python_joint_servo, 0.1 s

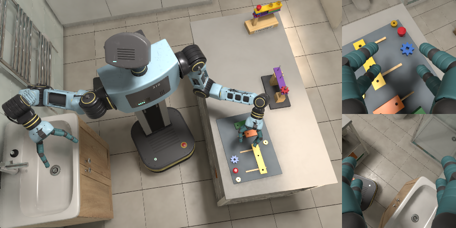R joints 106 134 -42 129 132 -98 78, 219 -408 1356, 66 16 -73, 34 -93 10, 112, tips 19 -66 131, 19 66 131, -19 66 131, -19 -66 131. L joints 2 5 41 104 51 -100 17, 441 357 950, 52 -52 -68, -71 -70 0, 55, tips 18 35 131, 19 -36 131, -19 -36 131, -19 35 131. Torso joints 809. Base. Camera 668 -76 2379, -35 10 -93, 44 90 -7
right.servo_j([1.844, 2.338, -0.728, 2.249, 2.296, -1.714, 1.362])
right.gripper.move(0.112)
right.move_thumb(0.019, -0.066, 0.131)
right.move_index(0.019, 0.066, 0.131)
right.move_middle(-0.019, 0.066, 0.131)
right.move_ring(-0.019, -0.066, 0.131)
left.servo_j([0.035, 0.095, 0.712, 1.815, 0.889, -1.738, 0.303])
left.gripper.move(0.055)
left.move_thumb(0.018, 0.035, 0.131)
left.move_index(0.019, -0.036, 0.131)
left.move_middle(-0.019, -0.036, 0.131)
left.move_ring(-0.019, 0.035, 0.131)
torso.move(0.809)
base.move(0.000, 0.000, 0.000)

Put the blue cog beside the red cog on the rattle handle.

left.servo_j([0.110, 0.140, 0.582, 1.535, 0.934, -1.705, 0.061])
left.gripper.move(0.054)
